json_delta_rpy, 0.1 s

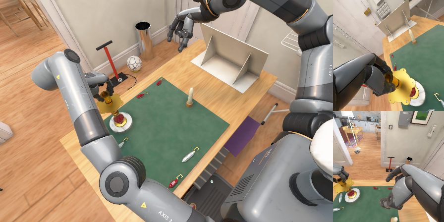R 573 -135 421, 12 47 -88, 93 -37 -8, 33, tips 17 13 123, 27 80 125, 6 44 75, -13 40 67. L 712 138 259, 1 -1 -100, -18 98 -1, 23, tips 17 -22 124, 25 -62 125, 6 -62 125, -14 -43 56. Camera 240 243 762, 39 -37 -84, -72 -70 -3

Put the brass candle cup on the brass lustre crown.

{"left": {"grip": 0.27, "thumb": {"thumb_x": -0.6, "thumb_y": 6.2, "thumb_z": 0.7}, "index": {"index_x": 0.0, "index_y": -5.3, "index_z": 1.1}, "middle": {"middle_x": 0.0, "middle_y": -3.7, "middle_z": 0.6}}}
